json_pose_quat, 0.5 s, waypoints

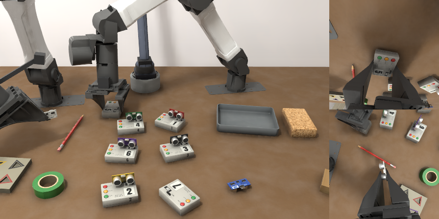R 293 -279 85, -13 48 -87, 92 39 8, 13. L 157 -114 15, 17 -4 -98, 25 97 0, 49. Camera 1000 -105 480, -86 15 -49, 17 99 0
{"right": {"position": [0.293, -0.279, 0.085], "rotation": [0.190, -0.523, -0.812, -0.175], "gripper": 0.013}, "left": {"position": [0.157, -0.114, 0.015], "rotation": [0.086, 0.126, 0.988, -0.010], "gripper": 0.049}}

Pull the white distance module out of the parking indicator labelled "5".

{"right": {"position": [0.293, -0.280, 0.085], "gripper": 0.003}, "left": {"position": [0.157, -0.116, 0.039], "gripper": 0.039}}
